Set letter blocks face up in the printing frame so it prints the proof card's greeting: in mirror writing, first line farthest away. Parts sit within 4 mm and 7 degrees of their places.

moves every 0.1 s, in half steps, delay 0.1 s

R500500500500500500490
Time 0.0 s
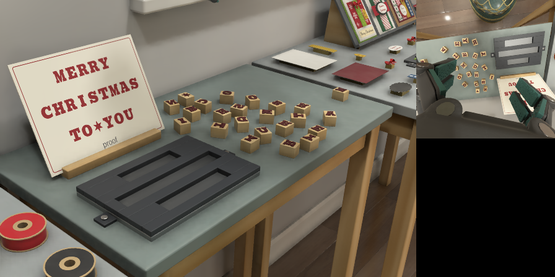C527 R515542456499600501409500459112e622438426

R505500509500504500500
R512502524500510500469
R520510543500516500500
R527524561500522500463
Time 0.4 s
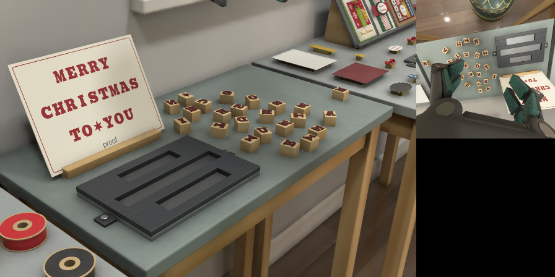C527 R518544463499600500405500468077e623438427

R531544568500528500500
R528564565500532500470e491518526
R525578555500534500500e481522527
R523586549502534499500e472522523
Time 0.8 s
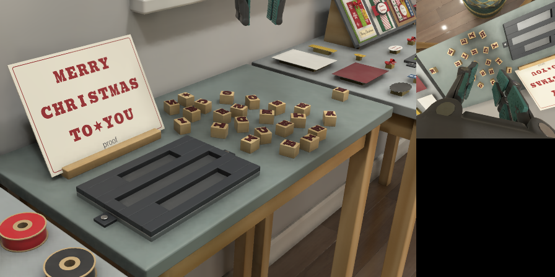C527 R525559477499600500400499492039e621442433

R519582539502530499500
R514574530500526500500
R511558522500522500500
R507542515502516499500
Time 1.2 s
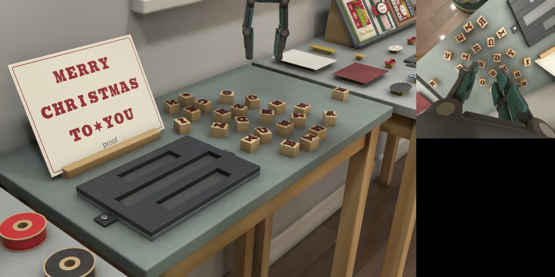C527 R528574484500600499401500511039e615446437

R504522507
R501506502501502502500
R500500500
hold
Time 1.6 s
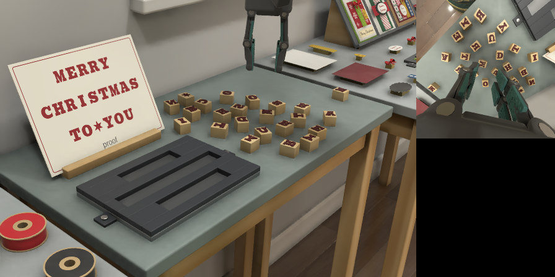C527 R528576484500600500401500513039e613447437

hold
hold
R502502499
R504516499
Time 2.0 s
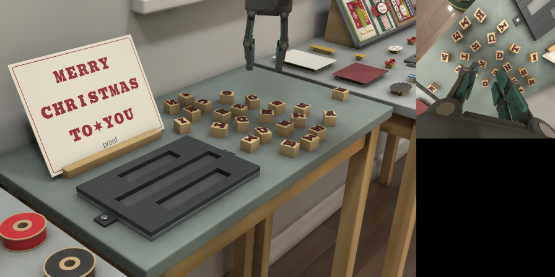C527 R528576484500600500401499513039e613447437

R506534498
R509556498e488520520
R512566498500498500500e485524523
R510556497e486520517
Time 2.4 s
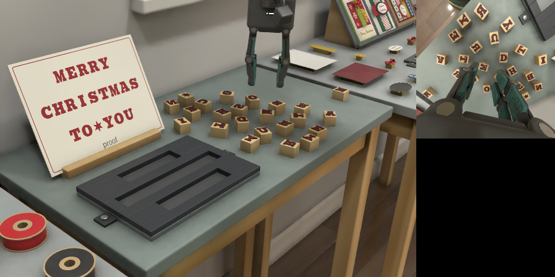C527 R530587484500600500401500512039e611451441

R506536498e488512510
R502516499e493506504
Re498502501
hold
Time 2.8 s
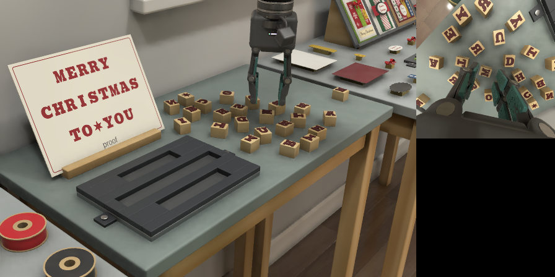C527 R531592484500600500401500512039e609453442

hold
hold
R502518499
R502536499
R502540499
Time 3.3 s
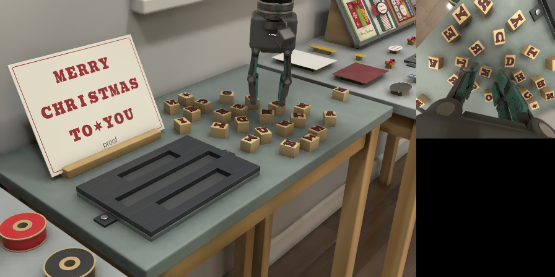C527 R531596483500600500401500512039e607454443

R500530500
R502514499
R500504500
hold
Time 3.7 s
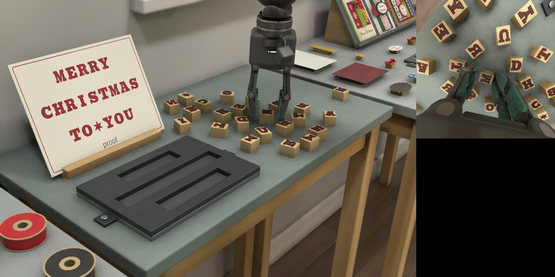C527 R531600483500600500401500512039e605456444

R499500498500500500461
hold
hold
hold
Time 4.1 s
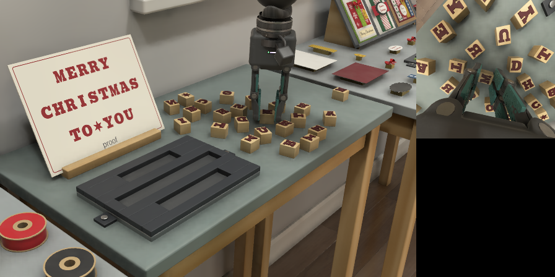C527 R531600483500600500401500512027e605456444

hold
hold
R500482500
R499464498500498500500e519484492
R494452492500488500500e525482492
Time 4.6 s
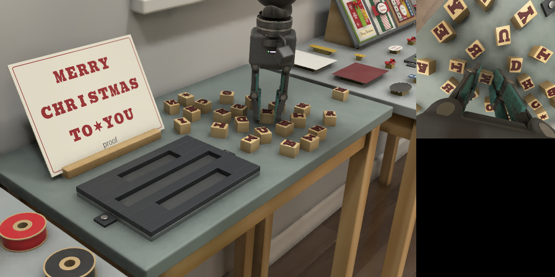C527 R531597483499600500401499512027e607454443

R484452484500474500500e523486494
R471464472500454500500e517498504
R462480461500438500500e510510515
R454492455499424498500e502520524
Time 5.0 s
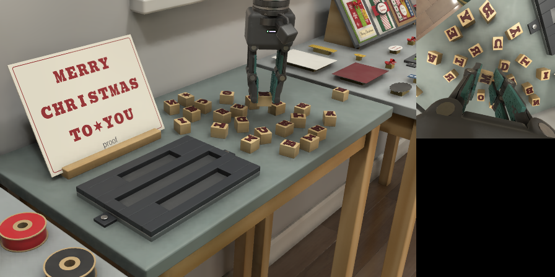C527 R526589479500600500401500485027e611453444

R449498451500416500500e496528529
R446500448498414501500e494530531
R447500446498414501500e490534532
R446500448498414501500e486536530
